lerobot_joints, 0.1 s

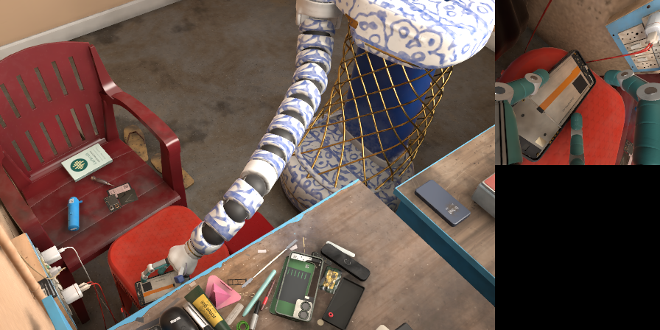R joints -47 28 8 3 -33 -22 113, 1008 217 498, 70 -18 -69, 9 -94 34, 79, tips 0 -49 147, 40 24 147, -41 22 146. Torso joints 37. Camera 1216 909 1836, -38 -52 -77, -82 58 2
{"j1.pos": -46.8, "j2.pos": 28.1, "j3.pos": 8.0, "j4.pos": 3.4, "j5.pos": -32.9, "j6.pos": -22.0, "j7.pos": 113.0, "grip.pos": 55, "thumb_x.pos": 0.0, "thumb_y.pos": -49.1, "thumb_z.pos": 146.7, "index_x.pos": 40.4, "index_y.pos": 23.5, "index_z.pos": 147.0, "middle_x.pos": -41.0, "middle_y.pos": 21.9, "middle_z.pos": 146.2, "t1.pos": 36.9}

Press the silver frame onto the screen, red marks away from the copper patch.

{"j1.pos": -48.2, "j2.pos": 28.1, "j3.pos": 8.9, "j4.pos": 4.0, "j5.pos": -31.9, "j6.pos": -22.7, "j7.pos": 111.1, "grip.pos": 75, "thumb_x.pos": 0.0, "thumb_y.pos": -65.1, "thumb_z.pos": 146.7, "index_x.pos": 55.4, "index_y.pos": 32.5, "index_z.pos": 147.0, "middle_x.pos": -63.0, "middle_y.pos": 30.9, "middle_z.pos": 145.2, "t1.pos": 35.0}
